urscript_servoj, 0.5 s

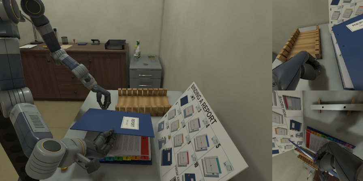R joints 88 19 -27 66 65 -100 69, 381 -422 156, 68 73 9, 15 -1 -99, 0, tips 16 42 123, 20 56 124, 4 56 124, -13 54 122, -27 55 109. L joints 19 16 -84 81 -10 -54 85, 381 -105 49, -7 -39 -92, -99 -6 10, 0, tips 15 -42 124, 22 -51 126, 4 -49 125, -12 -51 122, -28 -53 109. Torso joints 681. Base. Camera 339 -854 561, 26 84 -48, 96 -29 1
servoj([1.5390, 0.3350, -0.4730, 1.1588, 1.1396, -1.7411, 1.1977]) # right
rq_move(255) # right
set_thumb([0.016, 0.042, 0.123]) # right
set_index([0.020, 0.056, 0.124]) # right
set_middle([0.004, 0.056, 0.124]) # right
set_ring([-0.013, 0.054, 0.122]) # right
set_little([-0.027, 0.055, 0.109]) # right
servoj([0.3254, 0.2772, -1.4663, 1.4192, -0.1810, -0.9501, 1.4874]) # left
rq_move(255) # left
set_thumb([0.015, -0.042, 0.124]) # left
set_index([0.022, -0.051, 0.126]) # left
set_middle([0.004, -0.049, 0.125]) # left
set_ring([-0.012, -0.051, 0.122]) # left
set_little([-0.028, -0.053, 0.109]) # left
set_torso([0.681])
set_base([0.000, 0.000, 0.0000])

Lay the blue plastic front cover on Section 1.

servoj([1.5320, 0.3295, -0.4629, 1.0606, 1.1522, -1.6810, 1.0391]) # right
set_thumb([0.018, 0.065, 0.111]) # right
set_index([0.020, 0.045, 0.119]) # right
set_middle([0.004, 0.052, 0.122]) # right
set_ring([-0.013, 0.051, 0.121]) # right
set_little([-0.028, 0.055, 0.108]) # right
servoj([0.3276, 0.2762, -1.4675, 1.4198, -0.1817, -0.9496, 1.4865]) # left
rq_move(254) # left
set_thumb([0.015, -0.044, 0.123]) # left
set_index([0.021, -0.049, 0.125]) # left
set_base([0.000, 0.000, 0.0001])
